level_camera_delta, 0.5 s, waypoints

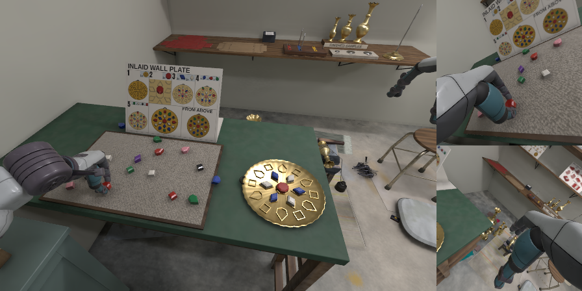R 552 293 500, 0 100 0, -11 0 99, 119, tips 21 -13 152, 30 130 154, 6 130 155. L -363 521 397, -1 100 4, 19 5 -98, 10, tips 21 -35 153, 23 -77 155, 9 -53 88. Base. Camera 1433, 0 67 74, 100 0 0

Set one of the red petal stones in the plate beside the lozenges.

R500500500t500500500 L520491503500508500490t501495499i500504499m500499494
